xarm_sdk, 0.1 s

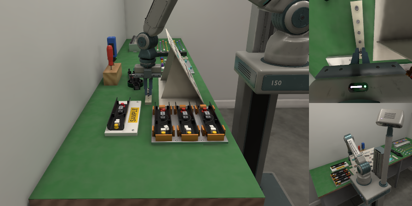R -43 -515 41, 0 -1 -100, -2 100 -1, 8. Base. Camera 995 -457 446, -91 -3 -40, -2 100 -1
arm.set_servo_cartesian([-42.7, -514.8, 41.4, -179.6, 0.0, -178.8])
arm.set_gripper_position(62)
base.move(0.0, 0.0, 0.0)

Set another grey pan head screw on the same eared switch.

arm.set_servo_cartesian([-31.8, -515.6, 65.2, -179.7, 0.0, -178.8])
arm.set_gripper_position(0)
